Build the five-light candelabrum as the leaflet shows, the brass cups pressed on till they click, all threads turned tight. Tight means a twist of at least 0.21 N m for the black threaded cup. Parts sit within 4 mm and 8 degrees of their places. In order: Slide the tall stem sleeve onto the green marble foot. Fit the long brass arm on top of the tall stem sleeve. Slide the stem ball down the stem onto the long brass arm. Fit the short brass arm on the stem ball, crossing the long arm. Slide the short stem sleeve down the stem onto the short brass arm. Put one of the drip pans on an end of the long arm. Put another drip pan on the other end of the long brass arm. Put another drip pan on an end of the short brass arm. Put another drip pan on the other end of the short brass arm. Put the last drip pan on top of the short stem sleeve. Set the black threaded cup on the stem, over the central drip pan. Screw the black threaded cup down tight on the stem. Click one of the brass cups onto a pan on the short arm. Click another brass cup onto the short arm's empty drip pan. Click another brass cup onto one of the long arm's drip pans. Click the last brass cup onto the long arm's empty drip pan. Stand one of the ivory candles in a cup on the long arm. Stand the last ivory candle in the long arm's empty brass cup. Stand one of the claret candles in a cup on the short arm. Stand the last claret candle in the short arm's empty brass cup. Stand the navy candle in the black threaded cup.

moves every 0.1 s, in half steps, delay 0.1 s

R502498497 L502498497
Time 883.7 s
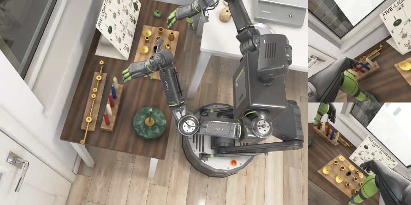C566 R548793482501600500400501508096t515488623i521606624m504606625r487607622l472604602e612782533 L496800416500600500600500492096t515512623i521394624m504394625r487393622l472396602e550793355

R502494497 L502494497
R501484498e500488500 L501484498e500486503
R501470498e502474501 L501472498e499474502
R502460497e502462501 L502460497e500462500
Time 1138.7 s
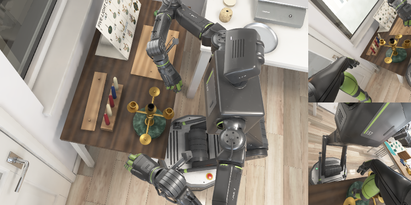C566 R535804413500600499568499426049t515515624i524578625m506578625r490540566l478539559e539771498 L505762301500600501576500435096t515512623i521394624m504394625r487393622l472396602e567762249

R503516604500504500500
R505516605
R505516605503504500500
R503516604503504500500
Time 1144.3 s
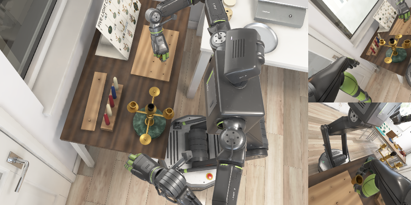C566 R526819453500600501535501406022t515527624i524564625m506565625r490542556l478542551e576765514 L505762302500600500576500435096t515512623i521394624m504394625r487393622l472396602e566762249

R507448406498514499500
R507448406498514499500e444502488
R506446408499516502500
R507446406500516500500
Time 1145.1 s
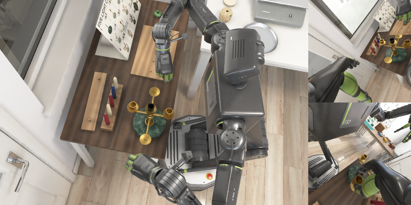C566 R529796412499600500514501401022t515527624i524564625m506564625r490543555l478542551e544764502 L505762302500600500576500435096t515512623i521394624m504394625r487393622l472396602e566762249

R507448406498516499500e411460432
R504450406500516500500
R496466405500516500500
R483496405497516500500
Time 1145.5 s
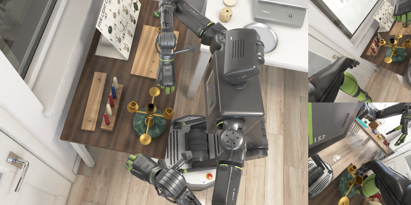C566 R529785391500600501502501400022t515527624i524564625m506564625r490543555l478542551e525755485 L505762301500600500576500435096t515512623i521394624m504394625r487393622l472396602e566762249

R468524412497516500500
R458546422497516500500
R452556427499516502500e465522437
R449558430499514502500e470520436
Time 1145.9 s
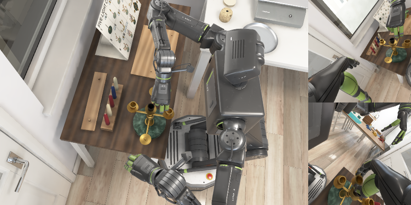C566 R522792371500600500490500400022t515527624i524564625m506564625r490543555l478542551e515757468 L505762301500600501576500435096t515512623i521394624m504394625r487393622l472396602e566762249

R451560429500514500500
R452560430500516500500
R454556434499514502500
R460548446497512500500
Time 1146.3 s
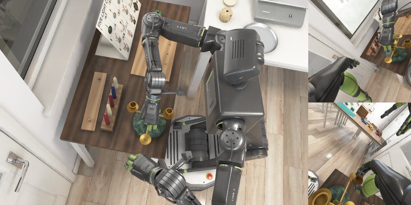C566 R511805355500600501480501402022t515527624i524564625m506564625r490543555l478542551e510763453 L505762301500600501576500435096t515512623i521394624m504394625r487393622l472396602e566762249

R473534465497508500500
R488514486499504502500
hold
hold
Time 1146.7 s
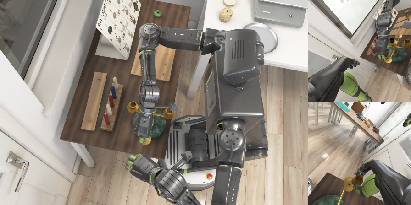C566 R506811348500600500475500403022t515527624i524564625m506564625r490543555l478542551e509766448 L505762301500600501576500435096t515512623i521394624m504394625r487393622l472396602e566762249

hold
hold
hold
R502498504
hold
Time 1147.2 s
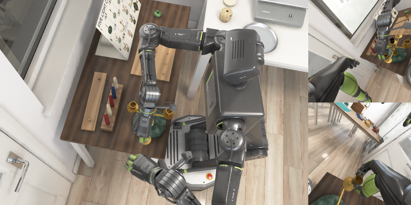C566 R506811348500600500475500403022t515527624i524564625m506564625r490543555l478542551e509766448 L505762301500600501576500435096t515512623i521394624m504394625r487393622l472396602e566762249

R502498504
hold
hold
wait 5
R502520501
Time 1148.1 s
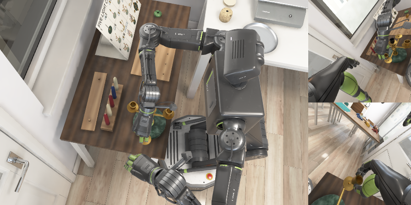C566 R506811348500600500475500403022t515527624i524564625m506564625r490543555l478542551e509766448 L505762301500600501576500435096t515512623i521394624m504394625r487393622l472396602e566762249

R502538501
R502532501
R502516501i499491498
R503510502
